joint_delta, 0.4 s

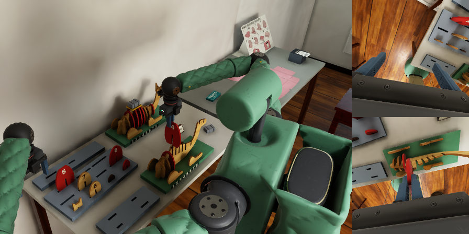R joints 87 75 -88 137 -90 91 -106, 518 -329 302, -1 0 -100, -19 -98 1, 7. L joints 90 58 -81 112 93 -98 54, 719 307 383, 0 0 -100, 0 -100 0, 110. Torso joints 748. Base. Camera -80 812 1296, 36 -72 -59, -88 -47 4

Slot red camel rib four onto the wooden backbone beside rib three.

R469498486498461476500493 B500500500
